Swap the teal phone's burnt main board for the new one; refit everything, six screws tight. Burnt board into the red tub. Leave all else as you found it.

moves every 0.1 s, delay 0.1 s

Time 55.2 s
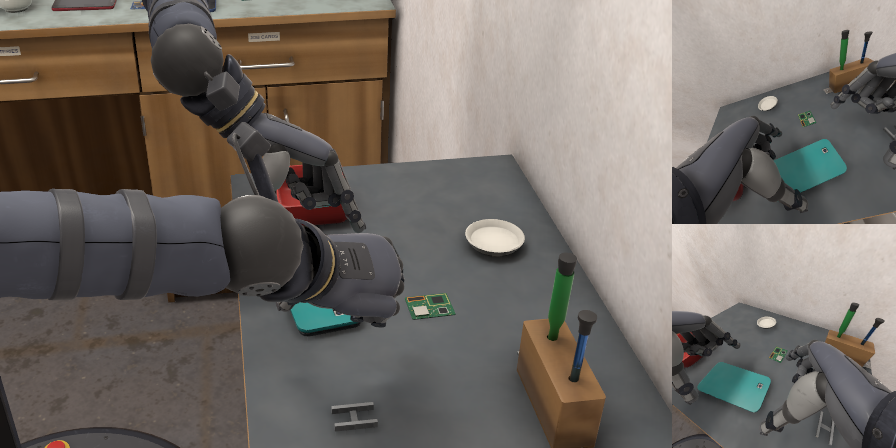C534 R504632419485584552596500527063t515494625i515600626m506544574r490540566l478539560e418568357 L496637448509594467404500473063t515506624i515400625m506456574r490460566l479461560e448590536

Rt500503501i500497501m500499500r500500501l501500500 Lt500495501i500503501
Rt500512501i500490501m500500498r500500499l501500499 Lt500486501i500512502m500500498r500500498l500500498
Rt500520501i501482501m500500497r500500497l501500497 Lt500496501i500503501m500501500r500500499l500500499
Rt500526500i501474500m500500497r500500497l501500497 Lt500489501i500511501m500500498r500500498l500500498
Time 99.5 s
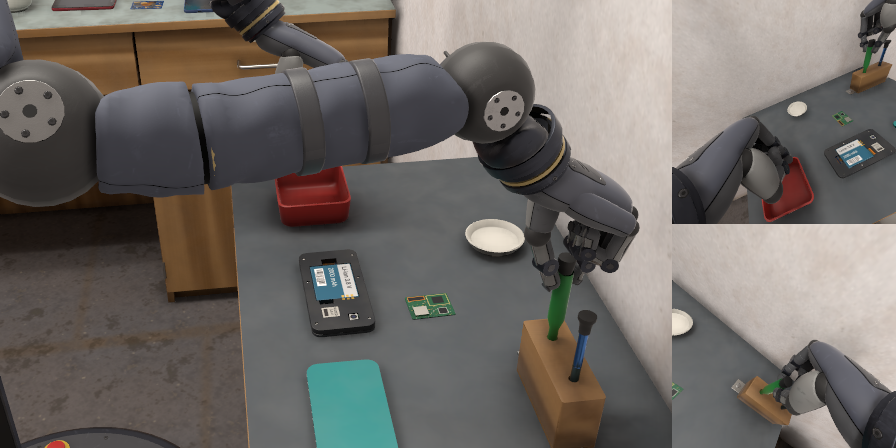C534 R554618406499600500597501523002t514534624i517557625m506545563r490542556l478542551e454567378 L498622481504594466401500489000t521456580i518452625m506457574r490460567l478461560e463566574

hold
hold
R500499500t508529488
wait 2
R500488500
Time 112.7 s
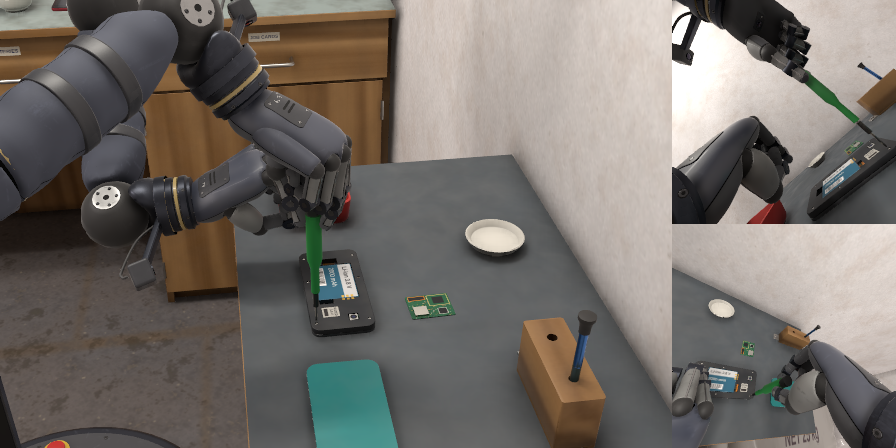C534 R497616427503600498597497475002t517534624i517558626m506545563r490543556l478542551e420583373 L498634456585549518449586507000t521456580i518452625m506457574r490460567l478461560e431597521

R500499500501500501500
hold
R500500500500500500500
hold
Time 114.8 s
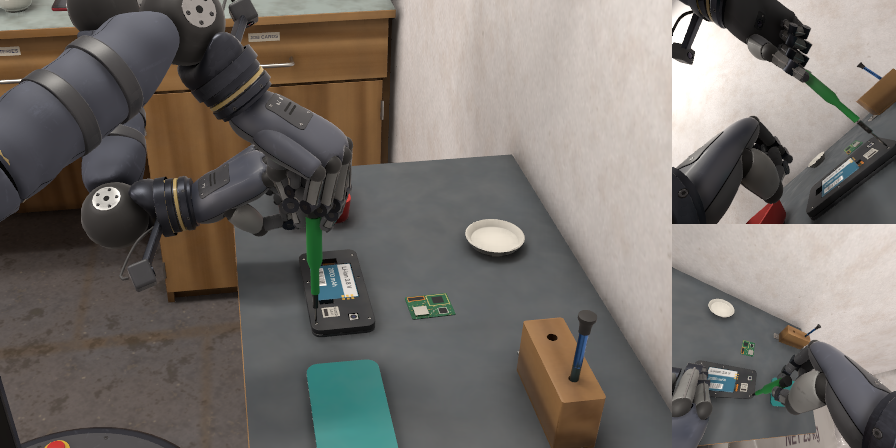C534 R498616427502600499597498475002t517534624i517558626m506545563r490543556l478542551e420583373 L498634456585549518449586507000t521456580i518452625m506457574r490460567l478461560e431597521

R500496500
hold
R500500500
R500502500
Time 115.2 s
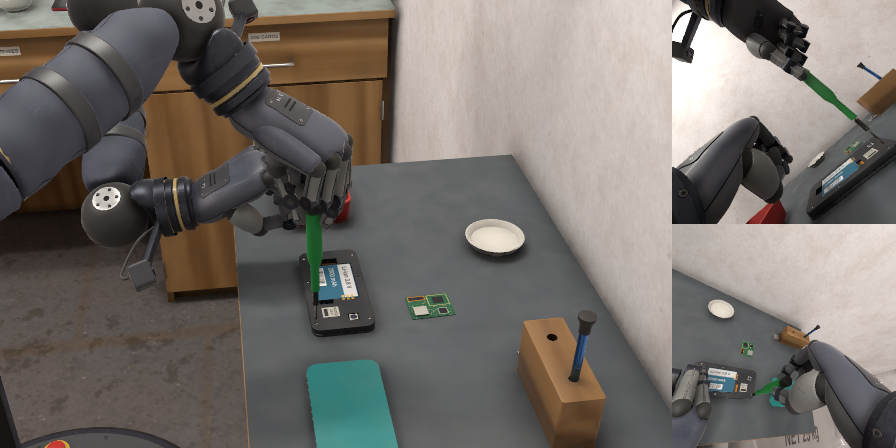C534 R498616427502600499597498475002t517534624i517558626m506545563r490543556l478542551e421583373 L498634456585549518449586507000t521456580i518452625m506457574r490460567l478461560e431597521

R500502500
hold
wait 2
R500498501
R500497500
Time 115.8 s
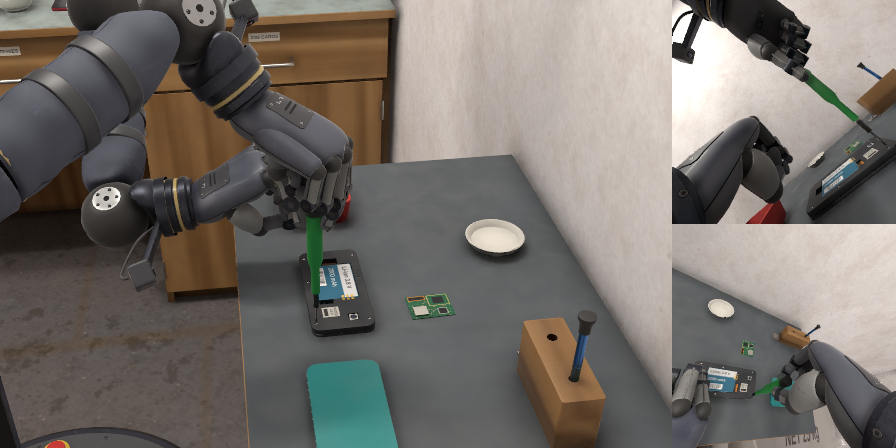C534 R498616427502600499597498475002t517534624i517558626m506545563r490543556l478542551e421583373 L498634456585549518449586507000t521456580i518452625m506457574r490460567l478461560e431597521

R500498500
R500501500
R500502500
R500502500
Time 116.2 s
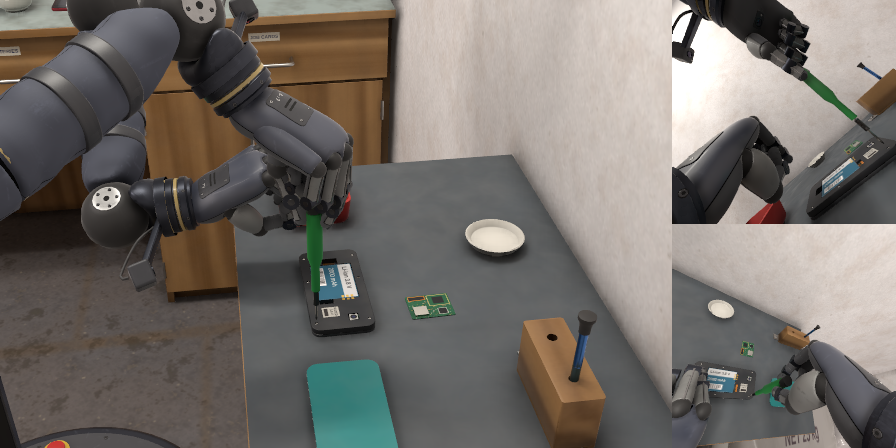C534 R498616427502600499597498475002t517534624i517558626m506545563r490543556l478542551e421583373 L498634456585549518449586507000t521456580i518452625m506457574r490460567l478461560e431597521

hold
hold
hold
R500498500
R500497500
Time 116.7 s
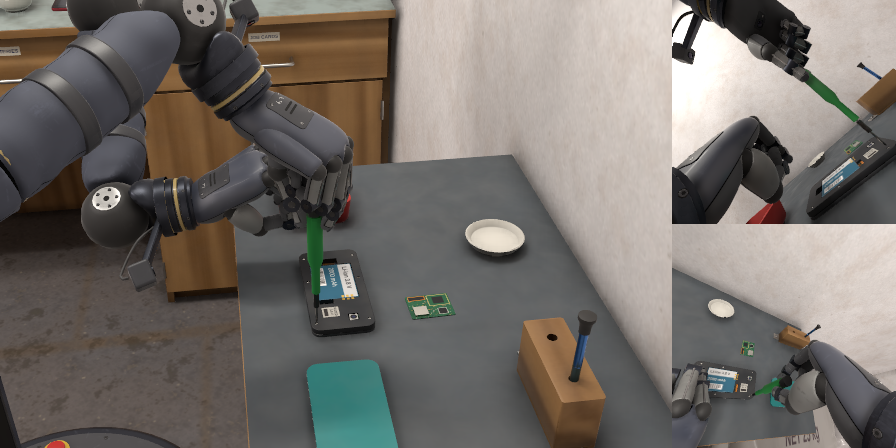C534 R498616427502600499597498475002t517534624i517558626m506545563r490543556l478542551e421583373 L498634456585549518449586507000t521456580i518452625m506457574r490460567l478461560e431597521

hold
R500500500
R500502500
hold
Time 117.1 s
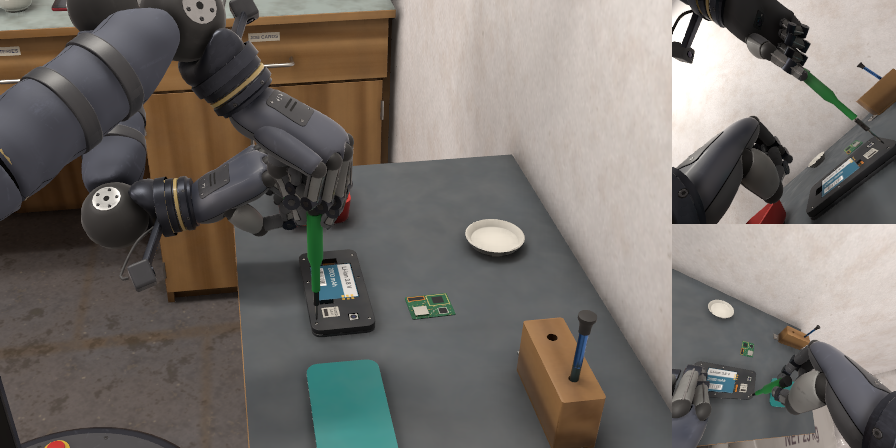C534 R498616427502600499597498475002t517534624i517558626m506545563r490543556l478542551e421583373 L498634456585549518449586507000t521456580i518452625m506457574r490460567l478461560e431597521

R499501501
hold
hold
R500500500
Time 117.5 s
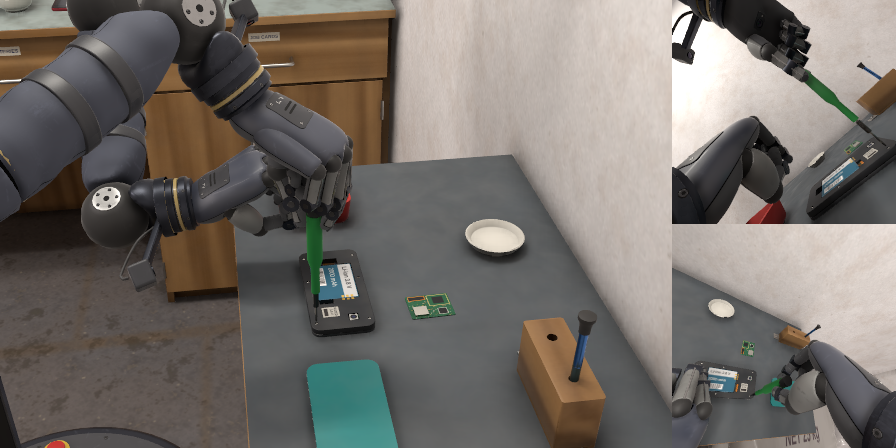C534 R498616427502600499597498475002t517534624i517558626m506545563r490543556l478542551e420583373 L498634456585549518449586507000t521456580i518452625m506457574r490460567l478461560e431597521

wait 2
R500498500
R500496500
R500498500
R500501500
R500502500
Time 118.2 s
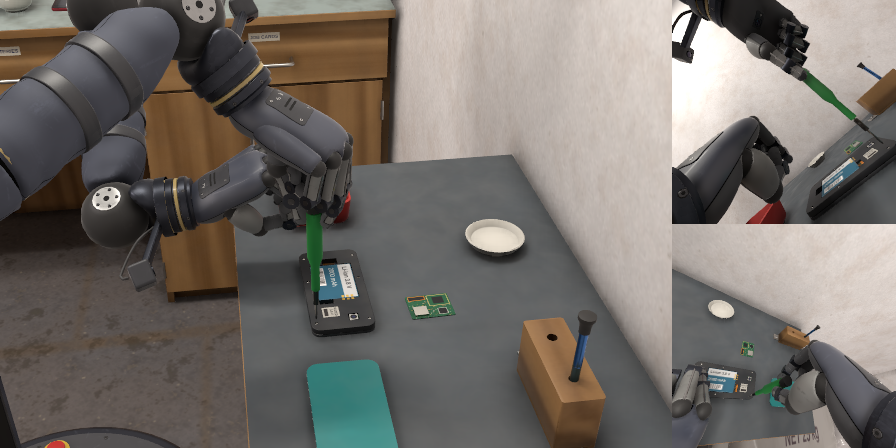C534 R498615427502600499597498475002t517534624i517558626m506545563r490543556l478542551e421583373 L498634456585549518449586507000t521456580i518452625m506457574r490460567l478461560e431597521

R500502500
hold
hold
hold
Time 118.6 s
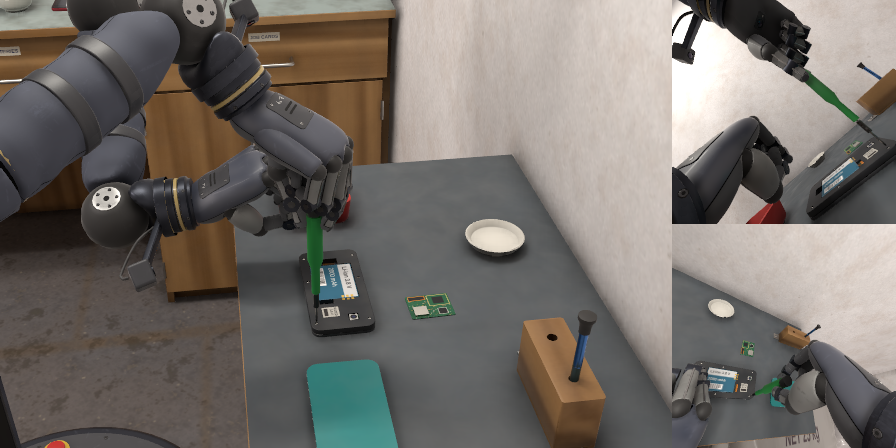C534 R498616427502600499597498475002t517534624i517558626m506545563r490543556l478542551e420583373 L498634456585549518449586507000t521456580i518452625m506457574r490460567l478461560e431597521

R500498500
R500496500
R500498500
hold
R500502500
